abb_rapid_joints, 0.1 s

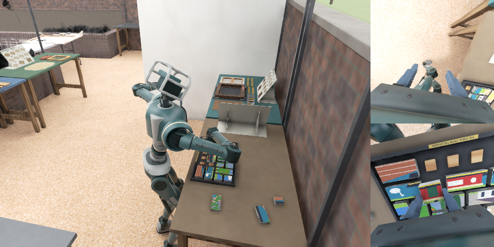R joints 78 33 -98 126 -106 85 118, 312 -87 899, -1 -1 -100, 42 91 -1, 49. L joints 87 122 -77 130 98 -97 -110, 200 479 1046, 1 0 -100, 88 -47 0, 70. Torso joints 427. Base. Camera -211 -1389 1983, 22 84 -50, 97 -26 -1
T_ROB_R: MoveAbsJ [77.9,33.5,-98.0,125.5,-106.2,84.6,118.5], vmax, fine, tool0;
T_ROB_R: g_MoveTo 48.8;
T_ROB_L: MoveAbsJ [86.8,122.3,-76.7,129.9,98.0,-96.6,-110.0], vmax, fine, tool0;
T_ROB_L: g_MoveTo 69.8;
Set_torso [427.1];
Set_base [0.0,0.0,0.0];

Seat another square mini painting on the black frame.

T_ROB_R: MoveAbsJ [75.3,32.4,-99.3,123.9,-109.6,83.0,121.2], vmax, fine, tool0;
T_ROB_R: g_MoveTo 40.9;
Set_base [0.1,0.2,0.0];
